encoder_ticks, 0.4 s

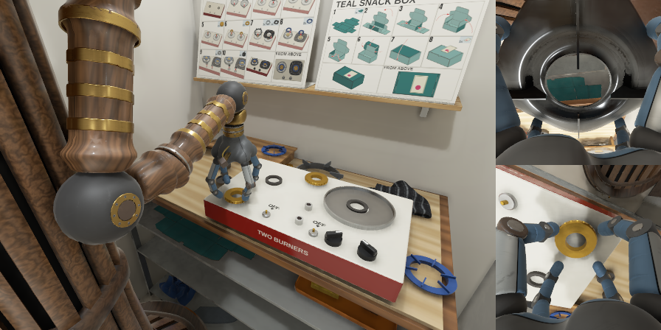R joints 6 -31 14 135 7 -104 -56, 278 -350 932, 0 0 -100, 77 64 0, 91, tips 0 -56 179, 56 0 179, 0 55 179, -55 0 179. L joints -5 -49 -6 138 0 -81 -71, 218 165 907, 14 -10 -98, -17 98 -12, 195, tips 0 126 167, 127 0 167, 0 -127 167, -127 0 167. Torso joints 576. Base. Camera -374 -473 1362, 88 11 -47, 12 -99 -1
2118,1698,2206,3582,2132,859,1408,91,0,-56,179,56,0,179,0,55,179,-55,0,179,1992,1494,1976,3621,2045,1130,1240,195,0,126,167,127,0,167,0,-127,167,-127,0,167,576,0,0,2048

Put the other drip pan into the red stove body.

2094,1776,2173,3565,2103,801,1451,91,0,-56,179,56,0,179,0,55,179,-55,0,179,1992,1493,1976,3623,2045,1129,1240,195,-6,85,178,61,0,180,1,-61,179,-65,-1,179,577,0,0,2048
